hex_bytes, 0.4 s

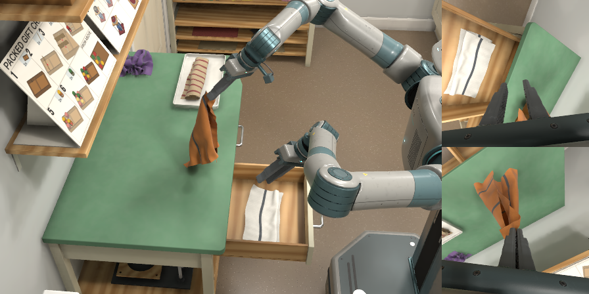R -44 1042 1340, -62 78 6, -56 -39 -73, 2. L 121 1241 1160, -62 78 7, -73 -54 -42, 33. Base. Camera 2195, -1 69 73, 100 2 0

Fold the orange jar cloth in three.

77B7D46E990786AAF9F836537EA7767C46555C1BE1800800800
